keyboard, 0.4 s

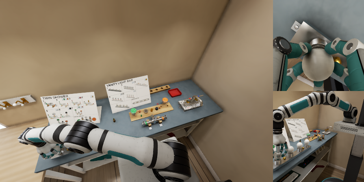R -564 821 212, 0 100 -1, 100 0 2, 45, tips 0 -32 146, 29 -10 146, 18 24 146, -17 24 146, -29 -10 146. Base. Camera 910, 0 72 69, 100 0 0

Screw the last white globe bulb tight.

> q2 thumb 0 -11 4 index 16 -4 7 middle 9 11 5 ring -7 14 6 little -16 -5 6
